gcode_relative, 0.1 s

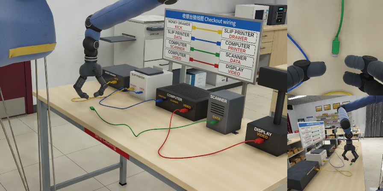R 550 115 855, -1 1 -100, -92 39 1, 28, tips 0 -26 159, 15 24 160, -15 24 160. Base. Camera -562 -1204 1426, 72 63 -31, 67 -74 4

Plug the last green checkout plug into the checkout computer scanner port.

G91 G1 X-1.0 Y-3.4 Z-5.2 A-0.4 B-1.2 C0.0 S28.0
